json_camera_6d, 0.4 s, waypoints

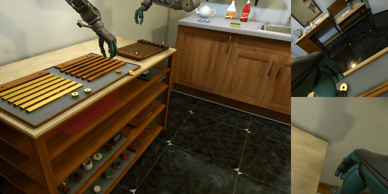R -53 -618 1709, -5 87 50, -67 -40 62, 26, tips 15 27 124, 24 67 125, 6 67 125, -10 40 66. L -197 -220 1086, -2 85 53, -91 -24 34, 26, tips 15 -26 124, 23 -67 126, 6 -67 125, -10 -40 66. Base. Camera 1295, 5 -87 -50
{"right": {"position": [-0.053, -0.618, 1.709], "rotation": [-0.738, 0.305, -0.603, -0.673, -0.399, 0.623], "gripper": 0.026, "thumb": [0.015, 0.027, 0.124], "index": [0.024, 0.067, 0.125], "middle": [0.006, 0.067, 0.125], "ring": [-0.010, 0.040, 0.066]}, "left": {"position": [-0.197, -0.220, 1.086], "rotation": [-0.416, 0.473, -0.777, -0.909, -0.237, 0.342], "gripper": 0.026, "thumb": [0.015, -0.026, 0.124], "index": [0.023, -0.067, 0.126], "middle": [0.006, -0.067, 0.125], "ring": [-0.010, -0.040, 0.066]}, "base": [0.000, 0.000, 0.000]}

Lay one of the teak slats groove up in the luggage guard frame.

{"right": {"position": [-0.053, -0.618, 1.710], "rotation": [-0.738, 0.305, -0.602, -0.673, -0.399, 0.623], "gripper": 0.026, "thumb": [0.015, 0.027, 0.124], "index": [0.024, 0.067, 0.126], "middle": [0.006, 0.067, 0.126], "ring": [-0.010, 0.040, 0.066]}, "left": {"position": [-0.205, -0.212, 1.069], "rotation": [-0.460, 0.416, -0.784, -0.887, -0.259, 0.383], "gripper": 0.025, "thumb": [0.015, -0.027, 0.125], "index": [0.023, -0.067, 0.126], "middle": [0.006, -0.067, 0.126], "ring": [-0.010, -0.040, 0.066]}, "base": [0.000, 0.000, 0.000]}
